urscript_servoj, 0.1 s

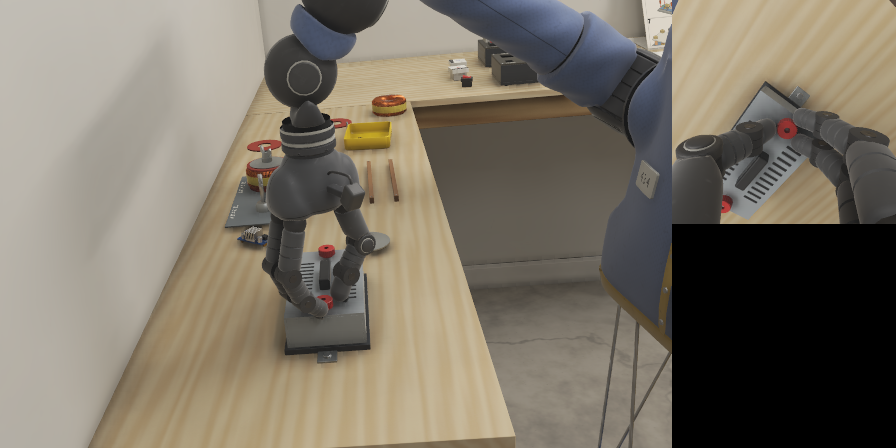R joints 127 7 -104 97 -76 35 156, 681 142 73, 0 0 -100, 92 40 0, 16, tips 0 -20 177, 15 19 178, -15 19 178. Torso joints 444. Camera 755 906 494, -11 -91 -40, -98 16 -9
servoj([2.2095, 0.1258, -1.8183, 1.6869, -1.3320, 0.6068, 2.7195])
rq_move(228)
set_thumb([0.000, -0.020, 0.177])
set_index([0.015, 0.019, 0.178])
set_middle([-0.015, 0.019, 0.178])
set_torso([0.444])

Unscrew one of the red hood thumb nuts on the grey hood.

servoj([2.2220, 0.1239, -1.8381, 1.6906, -1.3066, 0.6182, 2.8080])
rq_move(242)
set_thumb([0.000, -0.015, 0.177])
set_index([0.015, 0.013, 0.178])
set_middle([-0.015, 0.016, 0.178])
